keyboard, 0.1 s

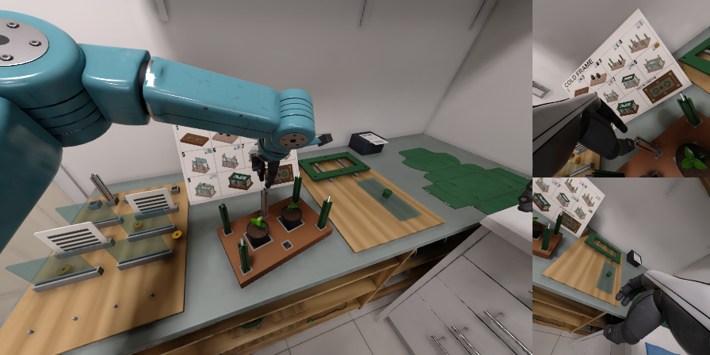R 457 222 182, 0 100 0, 4 0 100, 46, tips 15 16 124, 24 77 125, 6 77 125. L -5 288 369, -1 100 2, 52 2 -85, 7, tips 15 -30 124, 16 -60 126, 7 -44 64. Base. Head 6 37. Camera 1273, 0 61 80, 100 0 0

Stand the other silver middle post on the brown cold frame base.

L> a17 r8 w2 z6 middle 0 0 1
